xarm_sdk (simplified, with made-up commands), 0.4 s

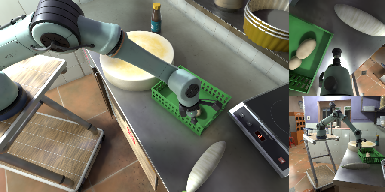R 1009 82 928, 34 -7 -94, 14 -98 12, 40. Camera 935 -282 1553, -19 56 -81, 96 28 -4
arm.set_servo_cartesian([1009.0, 82.3, 928.1, 172.8, -18.9, 10.4])
arm.set_gripper_position(850)

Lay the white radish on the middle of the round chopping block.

arm.set_servo_cartesian([1029.9, 4.7, 904.8, 156.2, -24.2, 22.3])
